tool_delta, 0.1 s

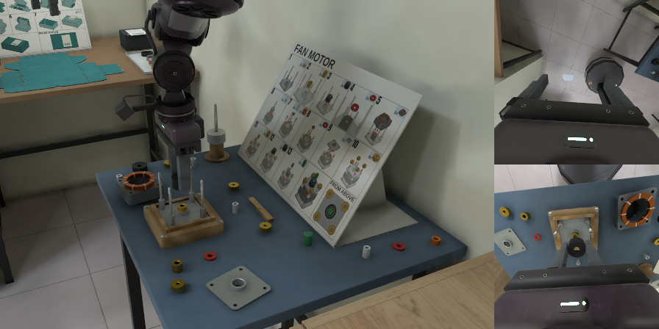R -121 445 814, 0 100 0, -43 0 90, 33. L -517 236 1340, 0 100 0, 66 0 -75, 110. Base. Camera 546, 0 46 89, 100 0 0

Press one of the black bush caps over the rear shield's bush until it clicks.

R501496531500500500490 L500500500500500500500 B500500500
